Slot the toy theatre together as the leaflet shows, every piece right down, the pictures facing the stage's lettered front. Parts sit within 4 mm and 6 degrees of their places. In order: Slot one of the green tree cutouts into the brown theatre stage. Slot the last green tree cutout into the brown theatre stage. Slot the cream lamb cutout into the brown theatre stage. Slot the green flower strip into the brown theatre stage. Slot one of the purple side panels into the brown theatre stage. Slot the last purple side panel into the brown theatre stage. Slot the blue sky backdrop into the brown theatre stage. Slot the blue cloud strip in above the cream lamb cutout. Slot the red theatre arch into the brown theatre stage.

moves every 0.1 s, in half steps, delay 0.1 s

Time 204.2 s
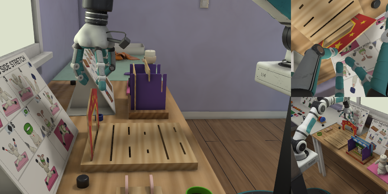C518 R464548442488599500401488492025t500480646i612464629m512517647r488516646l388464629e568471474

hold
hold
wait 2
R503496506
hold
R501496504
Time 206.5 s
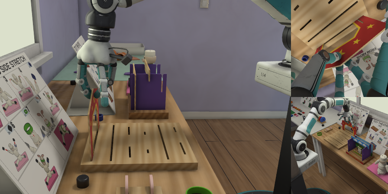C518 R465559442488599499401488492004t500494645i612464629m507510646r493510646l388464629e567472474

Rt500520487m491488492r508488491
Rt500521486m492489492
hold
Rm493488491r508487491
Rm493487491
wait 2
R505492503
R509484502
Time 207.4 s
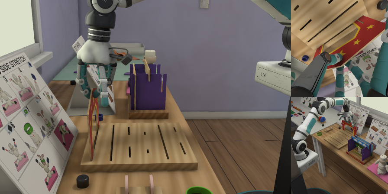C518 R466559442488599499401488492003t500496644i612464629m507511646r494511646l388464629e567472474

R507464503
R503450504
R503462504
hold
hold
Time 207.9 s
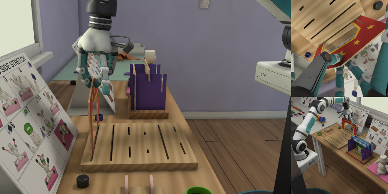C518 R467551442488599499401488492003t500496644i612464629m507511646r494511646l388464629e569469475

R500498502
R500492502
R500466508
R499436518
R500412535
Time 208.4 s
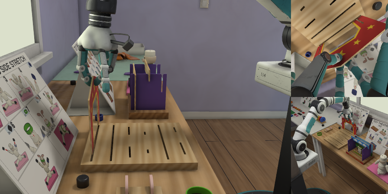C518 R466546443488599499401488492003t500496644i612464629m507511646r494511646l388464629e570467476

R501404549
R508406564
R518418576
R532430583
R545444589
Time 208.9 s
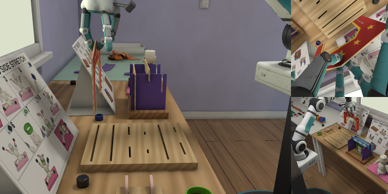C518 R468523459488599499401488492003t500496644i612464629m507511646r494511646l388464629e577457484

R558458591
R566468591500500500500
R570474590
R570476589
R569476587
